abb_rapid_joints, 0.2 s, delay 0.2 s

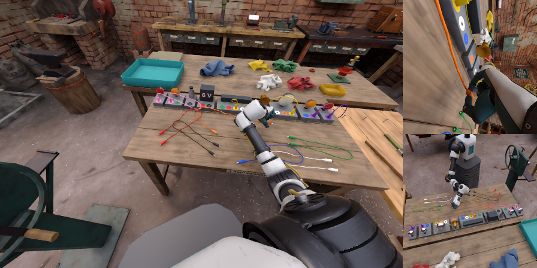R joints 17 35 90 -18 -89 16, 419 -588 864, -42 -54 -73, 80 -61 0, 2, tips 19 34 106, 21 57 108, 7 45 63, -10 42 56, -22 42 51. Torso joints 297. Base. Camera 100 -36 1391, 57 -27 -78, -39 -92 3
MoveAbsJ [17.1,34.9,90.0,-18.0,-89.3,16.1], vmax, fine, tool0;
g_MoveTo 2.4;
Set_thumb [18.6,33.8,106.4];
Set_index [20.9,57.1,108.3];
Set_middle [6.6,45.4,63.0];
Set_ring [-10.4,42.4,56.1];
Set_little [-21.9,41.9,50.9];
Set_torso [297.1];
Set_base [0.0,0.0,0.0];

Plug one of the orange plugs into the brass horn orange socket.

MoveAbsJ [1.3,54.7,95.6,0.4,-86.1,29.3], vmax, fine, tool0;
g_MoveTo 0.3;
Set_thumb [19.5,45.3,100.5];
Set_index [21.1,44.5,100.3];
Set_ring [-10.7,42.6,55.9];
Set_little [-21.4,41.7,51.5];
Set_base [0.0,0.1,0.0];
